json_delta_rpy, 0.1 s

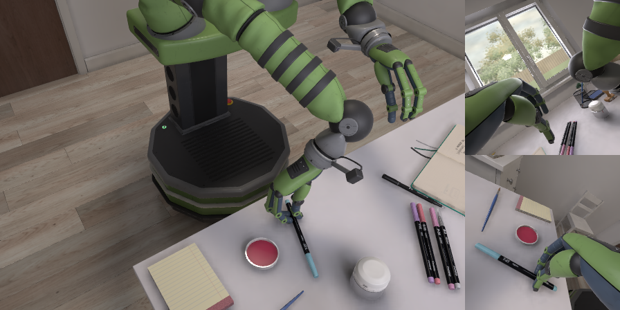R 762 -262 15, 4 6 -100, -35 -93 -8, 9, tips 15 27 146, 23 51 143, 6 51 144. L 776 -20 196, 64 -17 -75, -72 19 -66, 35, tips 15 -16 147, 23 -66 144, 6 -66 143. Camera 1124 -649 713, -59 38 -71, 54 84 0

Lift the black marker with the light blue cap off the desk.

{"right": {"grip": 0.00, "thumb": {"thumb_x": 0.1, "thumb_y": 6.7, "thumb_z": 0.0}, "index": {"index_x": -1.3, "index_y": -3.6, "index_z": -1.8}, "middle": {"middle_x": -0.4, "middle_y": -1.9, "middle_z": -0.9}}}
